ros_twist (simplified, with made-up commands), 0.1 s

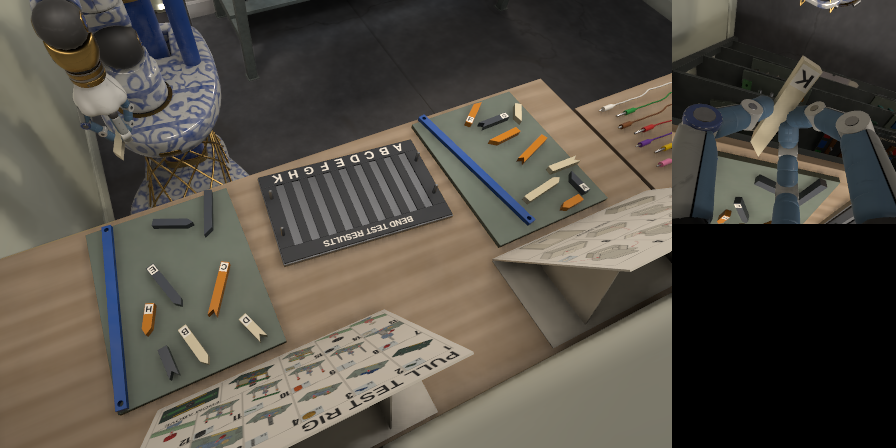R 378 -1 81, 0 -4 -100, 10 99 -4, 9, tips 0 -18 145, 5 8 141, -6 8 141. Base. Camera 1072 241 751, -47 17 -87, 29 96 3

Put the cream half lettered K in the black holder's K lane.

twist: {linear: {x: 0.000, y: 0.000, z: 0.000}, angular: {x: 0.00, y: 0.00, z: 0.00}}
gripper: {position: 0.000}
thumb: {thumb_x: 0.000, thumb_y: 0.000, thumb_z: 0.000}
index: {index_x: 0.000, index_y: 0.000, index_z: 0.000}
middle: {middle_x: 0.000, middle_y: 0.000, middle_z: 0.000}
cmd_vel: {linear: {x: 0.045, y: 0.045}, angular: {z: 0.02}}
